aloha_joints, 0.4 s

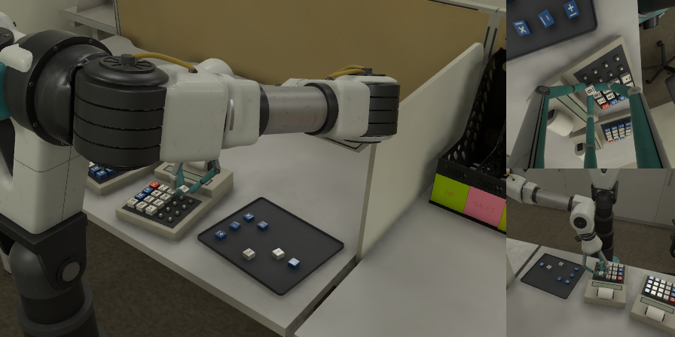R joints 78 24 -104 118 70 -64 -29, 422 100 64, -4 26 -96, -58 78 24, 20, tips 0 -17 199, 13 8 198, -15 8 199. Torso joints 377. Camera -344 -670 821, 67 50 -55, 61 -79 1
[1.364, 0.421, -1.817, 2.062, 1.221, -1.111, -0.498, 0.11, 0.000, -0.017, 0.199, 0.013, 0.008, 0.198, -0.015, 0.008, 0.199, 0.377]

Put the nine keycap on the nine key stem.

[1.354, 0.419, -1.823, 2.058, 1.205, -1.097, -0.518, 0.03, 0.000, -0.015, 0.199, 0.011, 0.006, 0.198, -0.012, 0.004, 0.198, 0.377]
